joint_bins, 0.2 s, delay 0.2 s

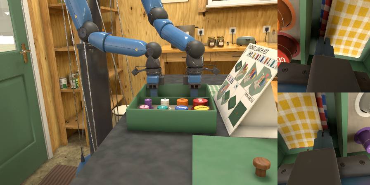R joints -31 12 69 0 -81 -10, 440 0 36, 0 0 -100, 65 -76 0, 2. L joints -12 30 40 0 -71 -128, 570 112 37, -1 0 -100, -65 76 1, 2. Torso joints 831. Base. Camera 1189 -650 357, -77 58 -27, 61 79 -5

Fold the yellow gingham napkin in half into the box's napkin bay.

128 128 129 128 127 128 60 128 128 129 128 128 128 60 128 128 128 128
